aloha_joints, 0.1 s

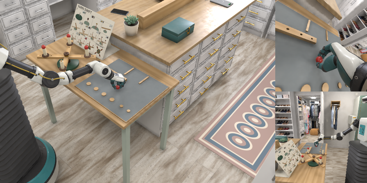R joints 30 35 50 20 -49 17, 521 -601 839, 1 0 -100, 83 -56 1, 20, tips 15 28 124, 24 64 125, 5 63 125, -10 41 57, -21 41 52. Torso joints 407. Base. Camera -651 -1319 2088, 65 32 -69, 45 -89 2
[0.519, 0.607, 0.877, 0.346, -0.852, 0.293, 0.21, 0.015, 0.028, 0.124, 0.024, 0.064, 0.125, 0.005, 0.063, 0.125, -0.010, 0.041, 0.057, -0.021, 0.041, 0.052, 0.407, 0.000, 0.000, 0.000]

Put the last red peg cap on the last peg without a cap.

[0.426, 0.642, 1.098, 0.391, -0.969, 0.315, 0.06, 0.016, 0.046, 0.119, 0.023, 0.056, 0.122, 0.006, 0.056, 0.122, -0.010, 0.041, 0.057, -0.021, 0.041, 0.052, 0.407, 0.000, 0.000, -0.001]
